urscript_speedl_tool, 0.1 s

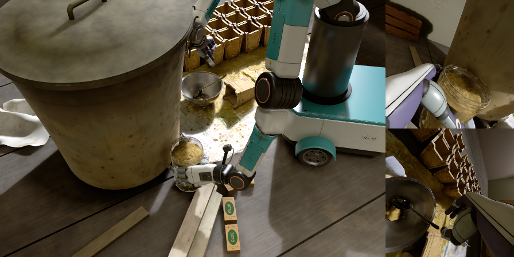R 31 1019 1350, 50 86 -12, -11 21 97, 30, tips 15 25 122, 24 70 123, 6 70 123, -9 32 78, -18 32 70. L -66 1077 867, -39 43 82, 90 0 43, 93, tips 7 15 119, 22 -114 112, 4 -100 123, -13 -96 119, -28 -112 91. Camera 1204, -3 72 69, 100 4 0

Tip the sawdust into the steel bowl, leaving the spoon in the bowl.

speedl(in_tool([0.000, 0.000, 0.000, 0.00, 0.00, 0.00]), a=5) # right
rq_move(175) # right
set_thumb([0.000, 0.000, 0.000]) # right
set_index([0.000, 0.000, 0.000]) # right
set_middle([0.000, 0.000, 0.000]) # right
set_ring([0.000, 0.000, 0.000]) # right
set_little([0.000, 0.000, 0.000]) # right
speedl(in_tool([0.000, 0.000, 0.000, 0.00, 0.00, 0.00]), a=5) # left
rq_move(0) # left
set_thumb([0.000, 0.000, 0.000]) # left
set_index([0.000, 0.000, 0.000]) # left
set_middle([-0.003, -0.019, -0.001]) # left
set_ring([0.001, -0.021, -0.001]) # left
set_little([0.000, 0.000, 0.000]) # left
